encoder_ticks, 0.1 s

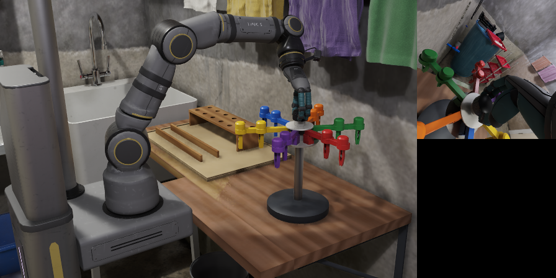R joints 19 21 16 77 -40 98 113, 457 -155 262, -1 0 -100, -44 -90 1, 27, tips 2 19 103, 20 58 105, 4 59 105. Torso joints 502. Base. Camera -318 -1054 632, 46 82 -34, 86 -50 -3
2264,2291,2231,2919,1591,3162,3328,27,2,19,103,20,58,105,4,59,105,502,0,0,2048

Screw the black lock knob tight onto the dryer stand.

2263,2293,2231,2919,1594,3166,3333,30,2,18,102,19,60,105,4,61,105,501,0,0,2048
